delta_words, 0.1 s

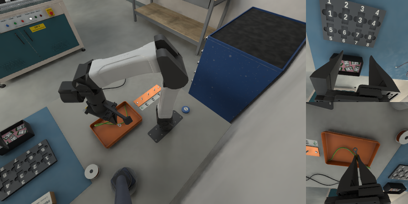R -162 524 257, -5 100 -2, -39 -4 -92, 6. L -601 530 129, 3 100 -6, -74 -2 -68, 75. Camera 635, 0 82 57, 100 0 0

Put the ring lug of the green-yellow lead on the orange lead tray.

R right 6 down 15 away 11 tipaway 1 ccw 11 tipright 3 close 6
